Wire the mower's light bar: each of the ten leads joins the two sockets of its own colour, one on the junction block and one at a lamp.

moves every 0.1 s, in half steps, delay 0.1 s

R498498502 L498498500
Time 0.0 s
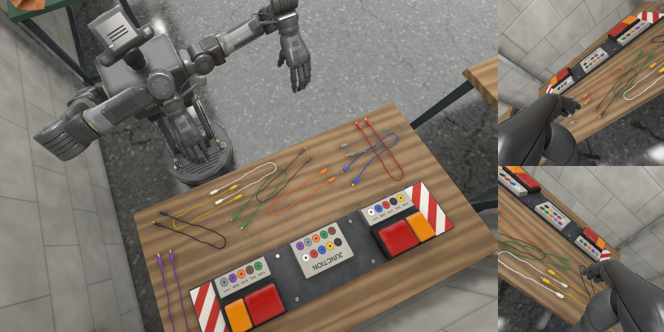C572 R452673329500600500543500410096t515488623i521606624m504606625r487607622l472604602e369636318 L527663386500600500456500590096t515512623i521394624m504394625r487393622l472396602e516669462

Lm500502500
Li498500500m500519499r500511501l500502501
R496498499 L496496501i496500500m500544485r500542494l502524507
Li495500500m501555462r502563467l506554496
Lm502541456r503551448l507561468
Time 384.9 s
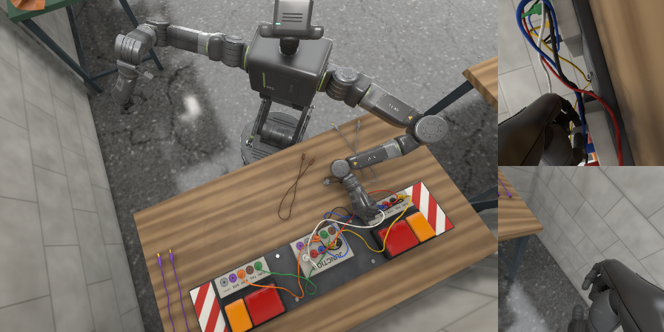C572 R385687373500600500429500429015t517526607i517568608m506543574r490540566l478539559e399678458 L612726278589535470526516595000t513462605i518441608m507455562r490456556l478458551e645682341

hold
L504514499510500499500
L503506496517500492500
L503496496522500487500
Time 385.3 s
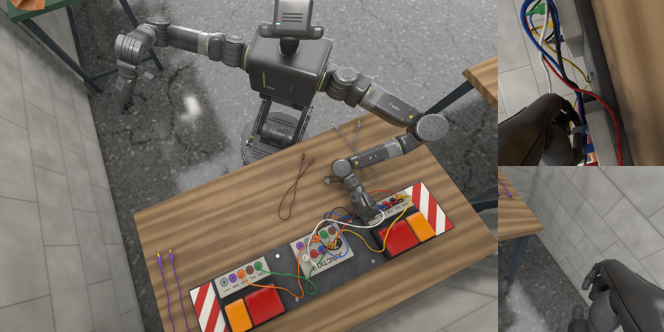C572 R386687373500600500429500429015t517526607i517568608m506543574r490540566l478539559e399678458 L612726278588538470526514595000t512462605i518441608m507455562r490456556l478458551e645682341

L501490496522500483500
L500488498518500486500
L500488500509500493500t506476483i506525482r500500499l500499499
L500494500500500498500t504477485i505523484
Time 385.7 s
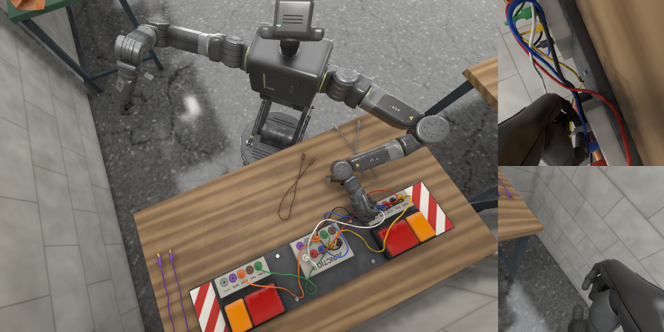C572 R386687373500600500429500429015t517526607i517568608m506543574r490540566l478539559e399678458 L613725278591533475527498596000t516463606i518441608m507455562r490456556l478458551e644681340

L500504500492500503500t505475482i506525481
L500506500491500505500t505473479i506527479l501500500
L502506500496500503500
hold
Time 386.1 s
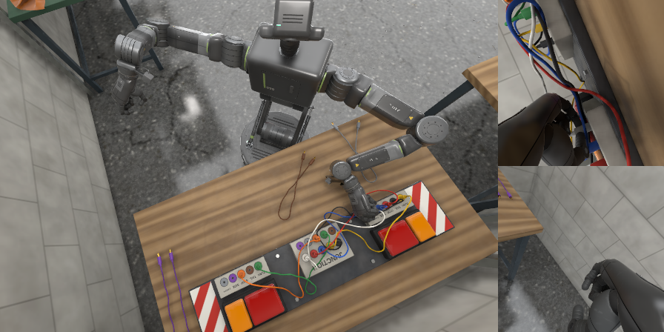C572 R386686373500600500429500429015t517526607i517568608m506543574r490540566l478539559e399678458 L613725278591533474527501596000t516463606i518441608m507455562r490456555l478458550e644681340

hold
Lt506473480i506527479l500500501
Lt505481488i504520486m500500503r500502502l501501502
Lt503496497i501504495m500501506r500504505l501501504
Lt502510500i499492499m500503509r500501506l501502505
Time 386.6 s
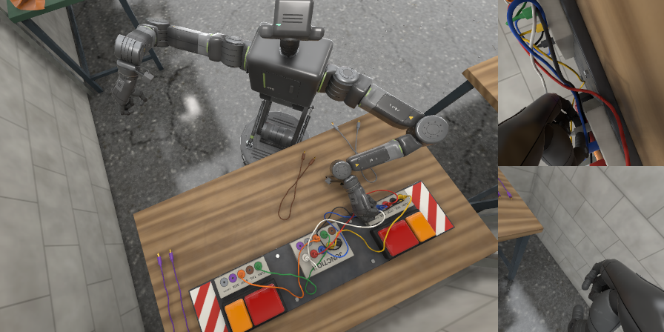C572 R386687373500600500429500429015t517526607i517568608m506543574r490540566l478539559e399678458 L612725278591533474527502596000t516463606i519441608m507455564r490458557l478458551e644681340

Lt501512501i498490500m500501509r500501508
Lt501512502i498490501
Lt501509502i499496501r500501503l500500502
L500500502t501505501r500500502l500500502
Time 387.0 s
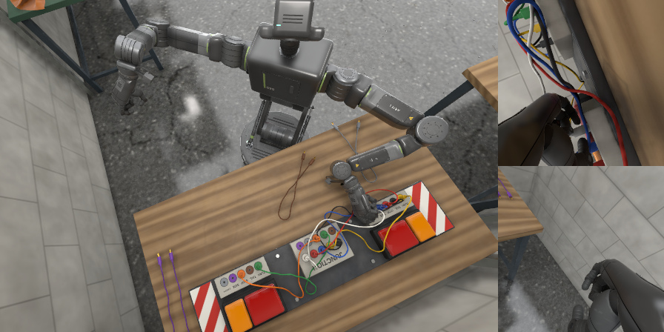C572 R386687373500600500429500429015t517526607i517568608m506543574r490540566l478539559e399678458 L613726278591533474527501596014t517474606i517432608m507457573r490460564l479460556e644681340

L500498502t501503500i500501500r500500501
L498488502t501501500l500500502
L494476503t501499500
L485462506e493484493
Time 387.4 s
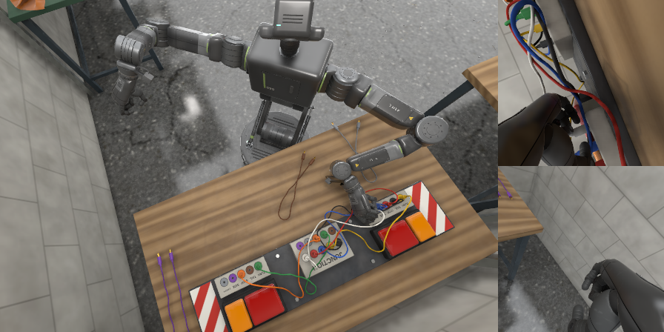C572 R386687373500600500429500429015t517526607i517568608m506543574r490540566l478539559e399678458 L612725278591533474527501596019t517478607i517432608m507457574r490460566l478460558e644681340

L473454508t500497499l501501501
L450452514t499497499
L437452518
L454444514
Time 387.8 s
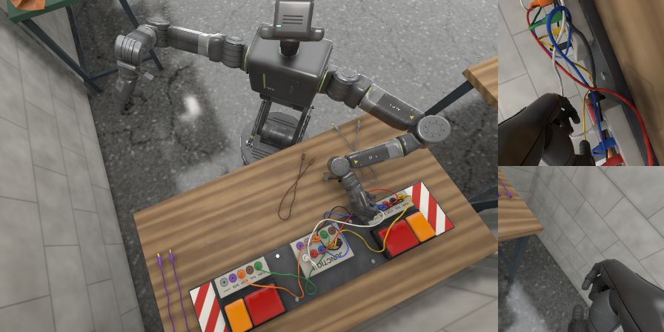C572 R386686373500600500429500429015t517526607i517568608m506543574r490540566l478539559e399678458 L606717280591533474527501596016t518476606i517432608m507457574r490460566l479461560e641678337

L483432506
L500426502
L504430501
L504454501
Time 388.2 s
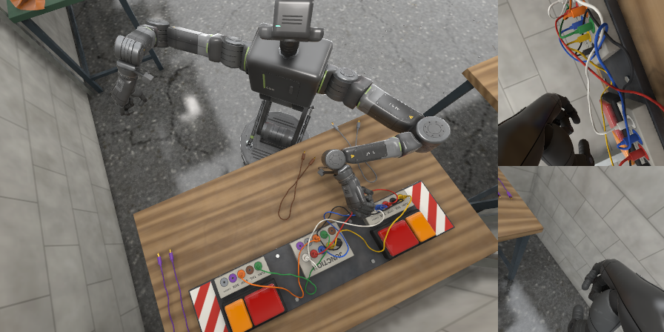C572 R386687373500600500429500429015t517526607i517568608m506543574r490540566l478539559e399678458 L600702281591533474527501596015t517475606i517432608m507457574r490460566l479461560e638673335

hold
hold
hold
hold
L500498502
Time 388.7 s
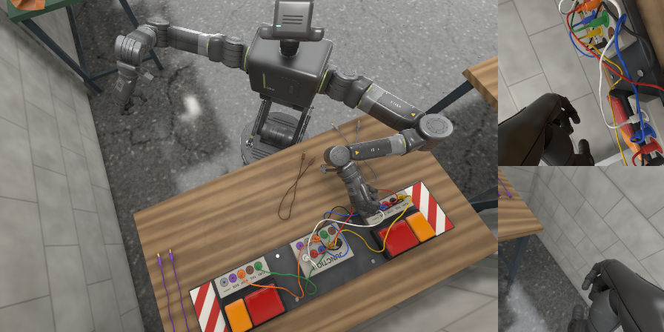C572 R386687373500600500429500429015t517526607i517568608m506543574r490540566l478539559e399678458 L601698281591533474527501596015t517475606i517432608m507457574r490460566l479461560e639673335

B501498506
B504494516
B507489529
B510484540
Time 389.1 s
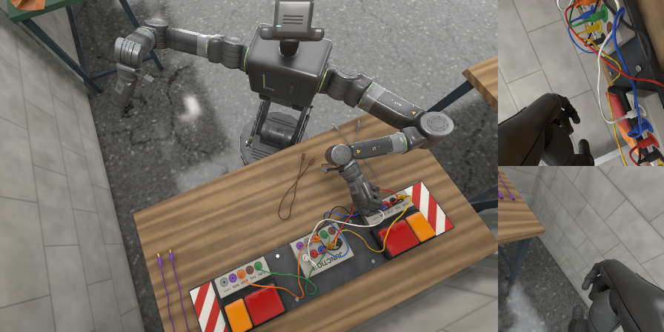C572 R386686366500600500433500426015t517526607i517568608m506543574r490540566l478539559e395678452 L604698284592533478523501597015t517475606i517432608m507457574r490460566l479461560e640672339

B513480550
B515477558
B517474566
B518472572
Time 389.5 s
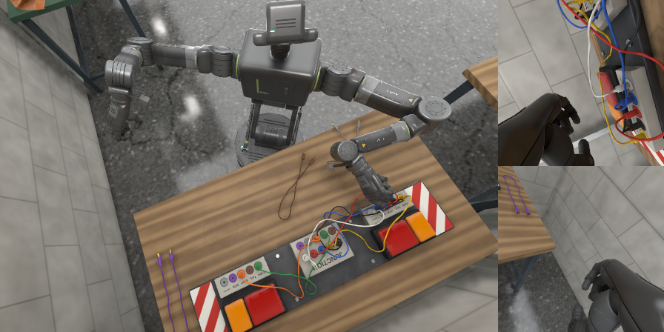C572 R386687340500600500446500416015t517526607i517568608m506543574r490540566l478539559e382678426 L616698295594533494506501600015t517475606i517432608m507457574r490460566l479461560e642673355

B520470577
B521470579
B521469581
B520470579
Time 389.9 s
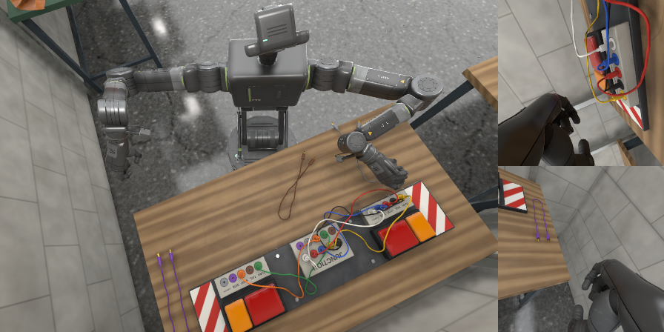C572 R394687309500600500464500407015t517526607i517568608m506543574r490540566l478539559e373678397 L627698311593533513486501599015t517475606i517432608m507457574r490460566l479461560e641673372

B520471577
B519472573
B517474567
B515477559
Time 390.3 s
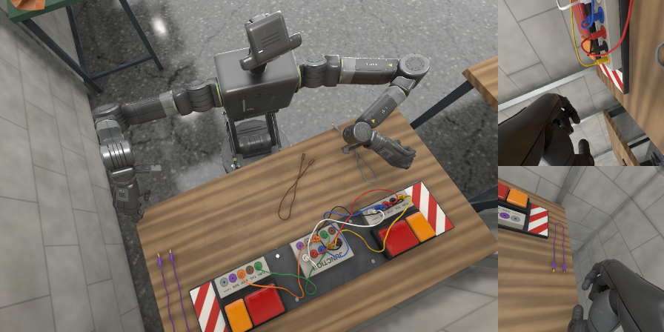C572 R411687274500600500488500401015t517526607i517568608m506543574r490540566l478539559e369678349 L636698333588533535462501593015t517475606i517432608m507457574r490460566l479461560e634673399

B513481549
L504500503 B510485538
B506490527
B503494517
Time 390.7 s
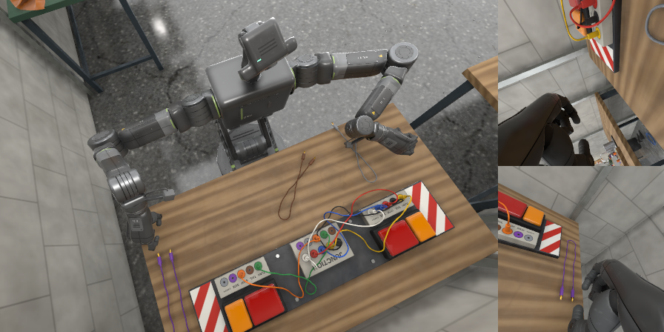C572 R422687258500600501500501400015t517526607i517568608m506543574r490540566l478539559e372678328 L639698344583533546451501587015t517475606i517432608m507457574r490460566l479461560e629673409

hold
hold
hold
hold
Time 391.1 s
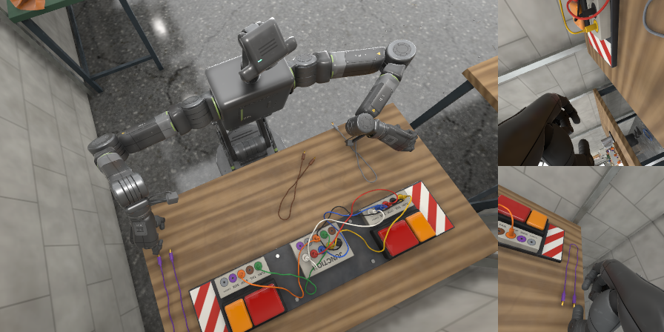C572 R423686257500600500501500400015t517526607i517568608m506543574r490540566l478539559e372678327 L640698346582533546450501587015t517475606i517432608m507457574r490460566l479461560e628673410

hold
L493498507495510509500
L484496514489522521500
L479494521488528527500
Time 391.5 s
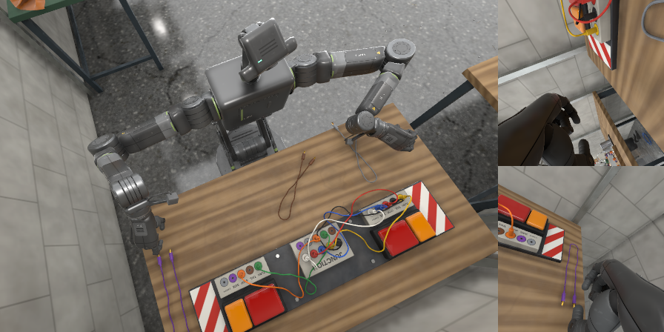C572 R423687257500600500501500400015t517526607i517568608m506543574r490540566l478539559e372678327 L639698346583538542454501589015t517475606i517432608m507457574r490460566l479461560e628673412

L479496523488528529500
L479498521490528529500
L479498519492528529500
L477498519494528529500
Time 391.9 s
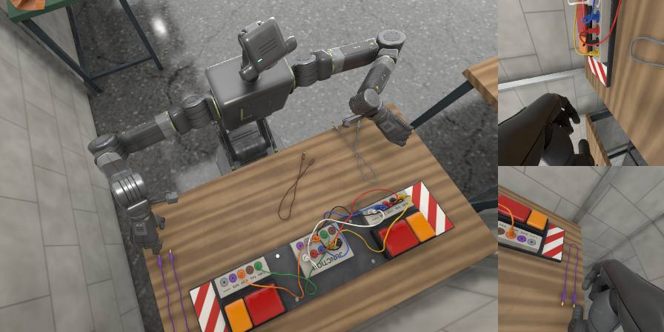C572 R423687257500600500501500400015t517526607i517568608m506543574r490540566l478539559e372678327 L633698350579559519476501597015t517475606i517432608m507457574r490460566l479461560e625679432

L477498521494526529500
L477500521496526530500
L477500521498528530500
L477502521498528530500
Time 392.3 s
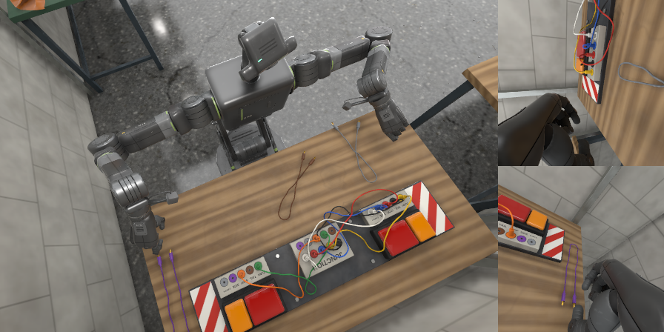C572 R423687257500600500501500400015t517526607i517568608m506543574r490540566l478539559e372678327 L628699353567574503495500600015t517475606i517432608m507457574r490460566l479461560e620686445

L477502521500528530500
L475504521502528531500e480532530
L475504521504528529500e485530522
L475506521506526529500
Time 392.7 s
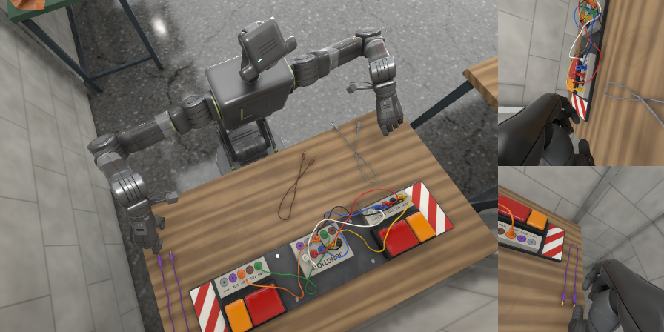C572 R423686258500600500501500400015t517526607i517568608m506543574r490540566l478539559e372678327 L623700357551585493512501599015t517475606i517432608m507457574r490460566l479461560e617691451

L475506519508526529500
L475506519508528529500
L475510519510528530500
L475512519512528530500
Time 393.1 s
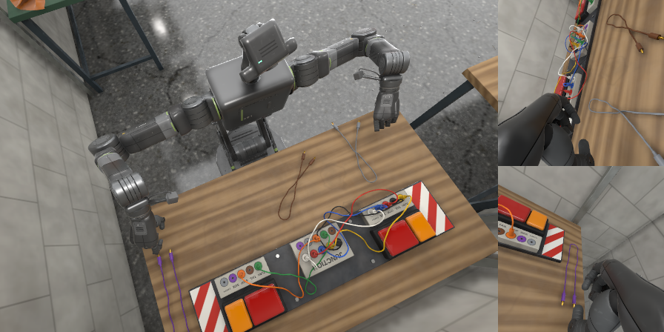C572 R423686258500600500501500400015t517526607i517568608m506543574r490540566l478539559e372679326 L616702361528595489534500594015t517475606i517432608m507457574r490460566l479461560e614695454

L473512519512526528500
L473514519513526526500
L473516519515528526500
L474516517517528526500
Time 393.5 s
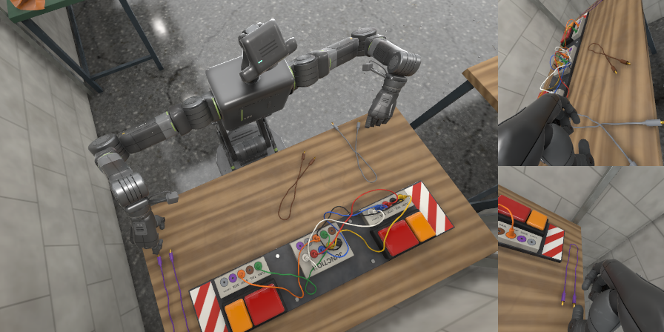C572 R423686257500600500501500400015t517526607i517568608m506543574r490540566l478539559e372679326 L609706365508600495552501586015t517475606i517432608m507457574r490460566l479461560e615694454

L474518515519526525500
L474522517519526523500
L472524516519528523500
L470528516521528521500
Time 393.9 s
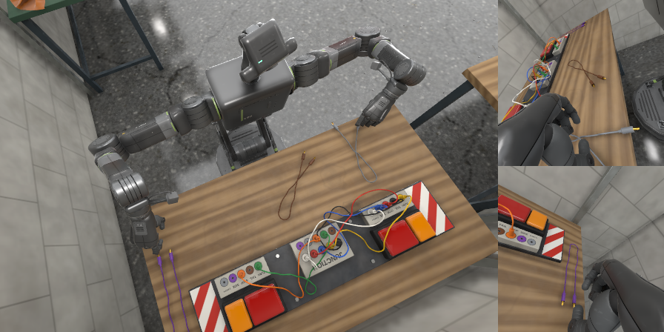C572 R423686257500600500501500400015t517526607i517568608m506543574r490540566l478539559e372679326 L604709369493600506565500576015t517475606i517432608m507457574r490460566l479461560e616692452

L472532516521526521500
L472538516524526519500
L472546516522526517500
L470562516519522513500
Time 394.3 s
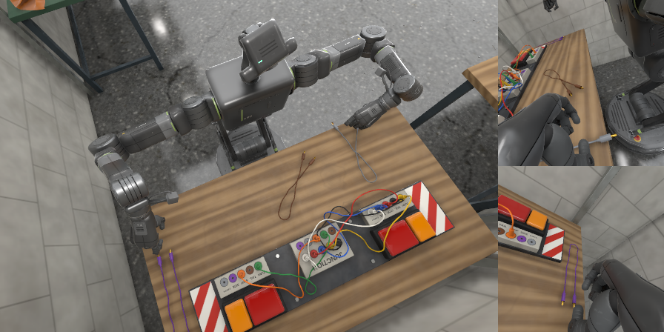C572 R423686257500600500501500400015t517526607i517568608m506543574r490540566l478539559e372679326 L596718373481595526580500560015t517475606i517432608m507457574r490460566l479461560e619688447

L470576516511514510500
L478582513505506505500
Re500498500 L487572508e495508507
L496546503
